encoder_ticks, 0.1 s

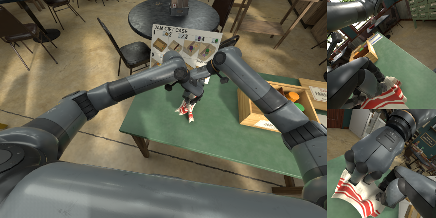R joints 42 40 -39 94 81 -73 -40, 577 -78 153, -1 -1 -100, 10 99 -1, 0, tips 17 33 123, 24 49 124, 6 49 124, -14 43 56. L joints 47 29 -52 102 74 -71 -30, 491 -70 156, -1 1 -100, 10 99 1, 0, tips 16 -33 124, 24 -49 124, 6 -48 125, -14 -43 56. Torso joints 746. Base. Head 8 58. Camera 119 9 666, 52 7 -85, 14 -99 0
2528,2498,1606,3114,2969,1216,1589,0,17,33,123,24,49,124,6,49,124,-14,43,56,2583,2379,1461,3205,2895,1244,1707,0,16,-33,124,24,-49,124,6,-48,125,-14,-43,56,746,0,0,2048,2138,2708

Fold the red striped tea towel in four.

2528,2497,1605,3113,2969,1216,1590,0,21,66,108,23,31,115,6,33,115,-13,42,57,2583,2379,1461,3204,2895,1244,1706,0,21,-68,108,23,-33,116,6,-32,114,-13,-43,56,746,0,0,2048,2138,2708
